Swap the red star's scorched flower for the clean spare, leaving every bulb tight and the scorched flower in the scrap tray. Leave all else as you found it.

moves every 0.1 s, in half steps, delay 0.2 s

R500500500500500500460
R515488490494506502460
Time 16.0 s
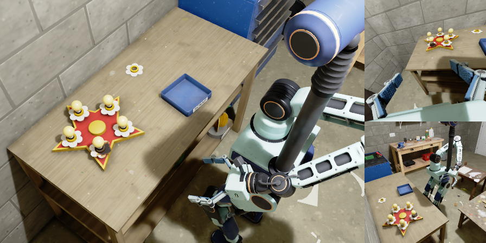C554 R523764385416545530533500594138e652684383

R540472476484514504460
R559458464478520504460
R568452461474524506460
R572448459472526506468
R577446460472526506500
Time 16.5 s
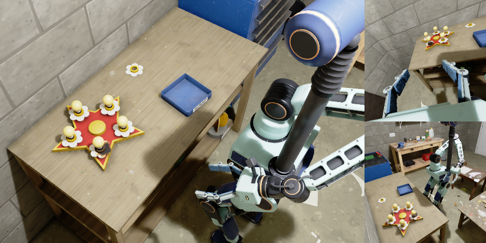C554 R533758379418547533543512589094e654679391

R577448462472526506500e520494541
R579448465472526504500e519500538
R582448468471526503500
R584448472471524503500
R585448476471524503500
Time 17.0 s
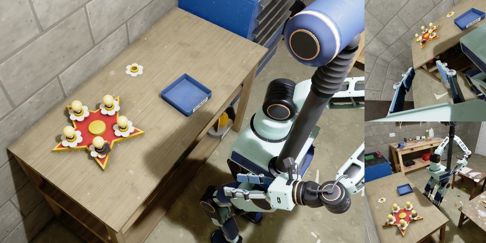C554 R554743369424553538561537570070e659674404

R587448481470524501500
R589450487468522500500
R593450492467520498500e515502550
R598450499467518498500
R598452503468516495500
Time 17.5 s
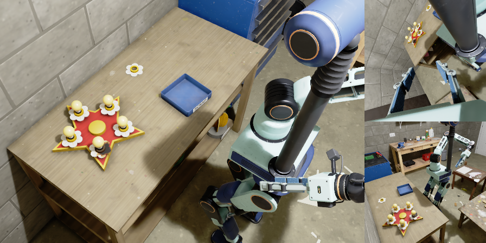C554 R579729364432564534573554542070e662672417

R601452512467516493500
R600454521467514493500
R600460530467510491500e511516584
R596462538468506489500e508520589
R591462547466506490500
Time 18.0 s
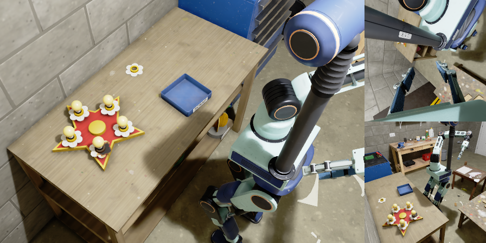C554 R606717367439577520579559514070e665673436

R582462552467508491500
R566464556467512491500
R548464559467516491500e481516584
R527466560469520491500e473508579
R509466563471522492500e467504575
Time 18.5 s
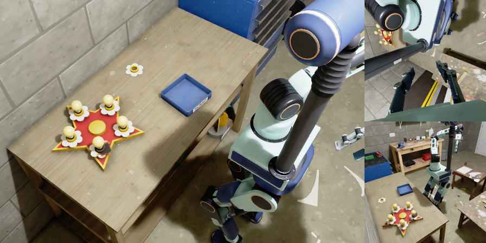C554 R627706380447585497585552489070e666680461

R496468562472524494500e458500574
R483468562472526494500e458502570
R470470561474528495500e461506560
R459472561476530494500e463508555
R451472562479532495500e458506553
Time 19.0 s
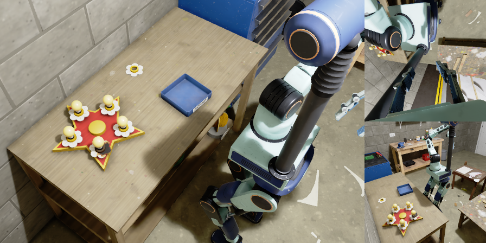C554 R627697397452586483583538458070e656682483

R444474560481532495500e463508544
R437476559481532495500e481520533
R432476558481532496500e496528523
R426476558482534498500e501526515
R421478556484534498500e503518507
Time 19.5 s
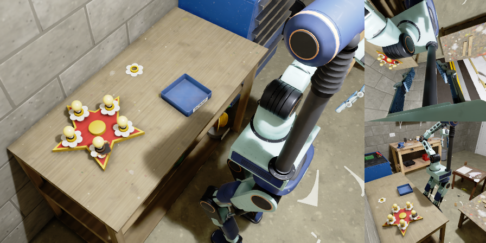C554 R612690414452585479568521430070e646685496

R416480556483536496500e504514505
R418484553485536495500e504506500
R417488551486536497500e507502495
R414490548486536497500e521500481
R415496546486536497500
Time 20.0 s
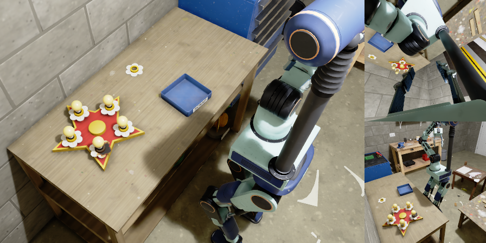C554 R590685429451585480543504410070e645689499

R415500541486536497500
R414504539486538497500
R415508535488536496500e506474476
R415510530488536496500e500466477
R415514529488536496500e498462473
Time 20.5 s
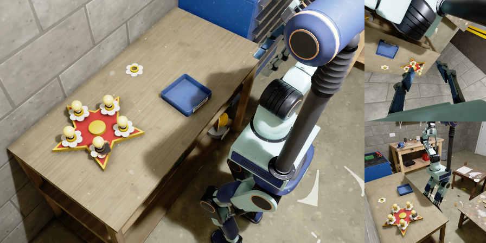C554 R567685440451586484511488401070e649686494

R414520527490538495500e496454467
R414526522490538497500e491450465
R413530519490538497500e485446461
R414532516490536495500e477440457
R414536511490536495500e468436456
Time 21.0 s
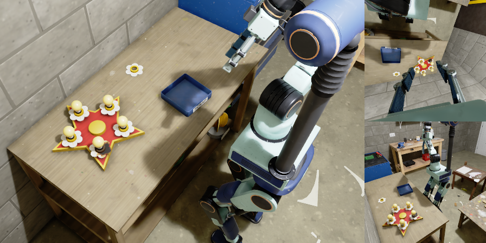C554 R543691447452587491476477406070e646674487

R416540509490536495500e461434453
R415544507492538495500e450432448
R412548504492538495500e438430445
R414552499492536495500e428434442
R416554498492536495500e418438437
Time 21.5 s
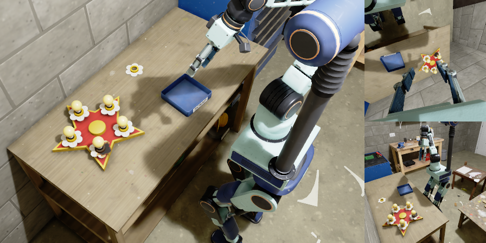C554 R520702449458591498444472422070e635655475

R414558494492536495500e406442433
R413562491493536494500e395448429
R414566488493536494500
R413570486493536492500
R413570486493536492500
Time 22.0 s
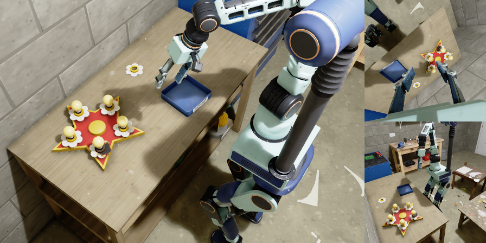C554 R497718448466594504419473448070e610638457

R413572484493536494500
R413572484492536495500
R413574484491536493500
R415572486493534492500
R414574484493536492500
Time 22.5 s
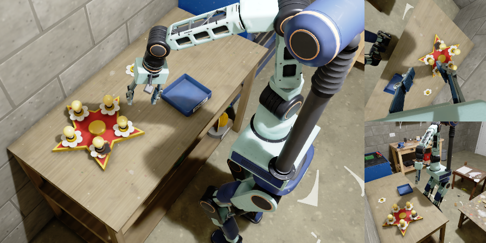C554 R474737443477597507404479481070e574636430

R414572484493536494500
R413574484492536495500
R414576484491536493500
R418578487491536493500
R425580488491534493500
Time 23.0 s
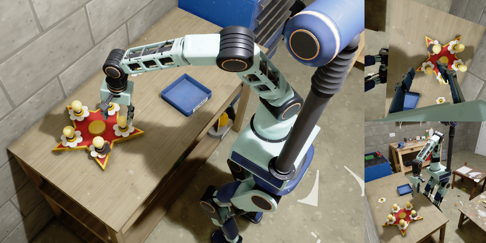C554 R451757439489599506402488516070e541652415

R431586494491536493500
R447582501493532494500
R462574506493528494500
R476552505493544498500
R491524504496572501500e488528490
